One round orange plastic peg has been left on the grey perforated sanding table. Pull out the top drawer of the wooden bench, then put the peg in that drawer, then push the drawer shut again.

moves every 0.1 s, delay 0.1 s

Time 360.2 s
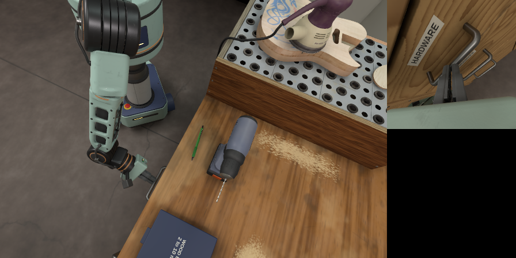C564 R487696284572561467433551446003e464574339

R471469514500500500540
R464461518500500500540
R463455519500500500540
R464453518500500500540e492458500
R468456516500500499533e491462501
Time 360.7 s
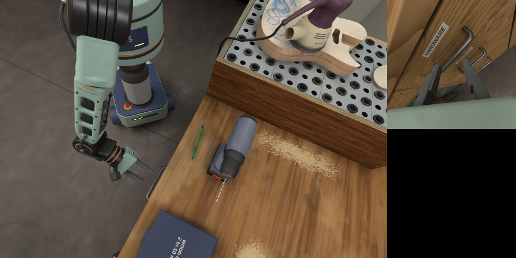C564 R476683288572561467432551447051e460560338

R473463514
R482475509
R490486505
hold
hold
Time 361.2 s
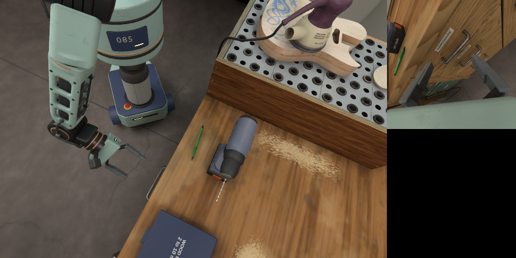C564 R468672292572560467433551447079e458552338

hold
hold
hold
hold
hold
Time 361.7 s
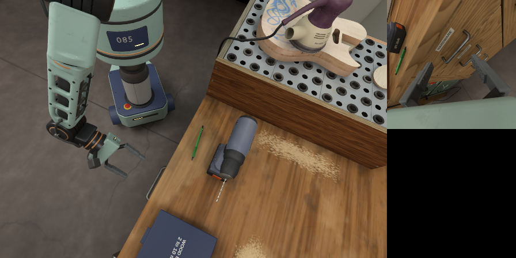C564 R468672292573560467433551447079e458551338

hold
hold
hold
hold
hold
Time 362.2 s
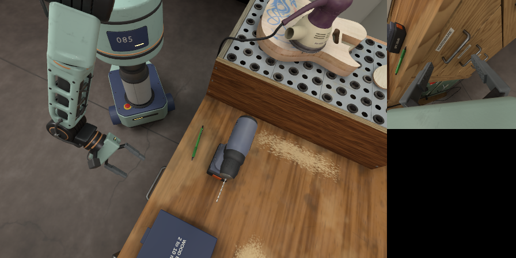C564 R468672292573560467433551447079e458551338

done
